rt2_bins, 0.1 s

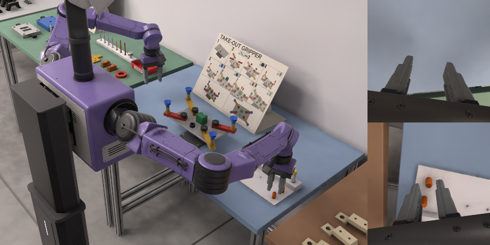R 433 -514 903, 0 0 -100, -38 93 0, 26. L 504 242 971, 0 0 -100, -94 34 0, 52. Base. Camera -562 -1171 1938, 55 62 -56, 75 -66 1

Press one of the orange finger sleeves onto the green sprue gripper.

0 128 128 123 128 128 128 184 128 128 128 128 128 128 114 128 128 128
